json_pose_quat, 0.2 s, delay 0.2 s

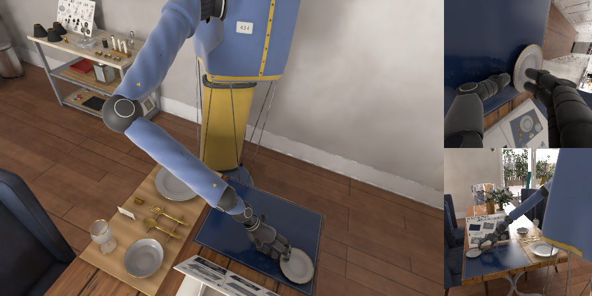R 840 19 802, 40 60 -69, 38 57 72, 27, tips 0 -27 176, 15 23 178, -15 23 178. Camera 1159 -369 1758, -68 20 -70, 18 98 10
{"arm": {"position": [0.840, 0.019, 0.802], "rotation": [0.116, 0.267, 0.880, 0.376], "gripper": 0.027, "thumb": [0.000, -0.027, 0.176], "index": [0.015, 0.023, 0.178], "middle": [-0.015, 0.023, 0.178]}}

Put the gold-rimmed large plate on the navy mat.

{"arm": {"position": [0.807, -0.017, 0.824], "rotation": [0.113, 0.265, 0.884, 0.368], "gripper": 0.026, "thumb": [0.000, -0.025, 0.176]}}
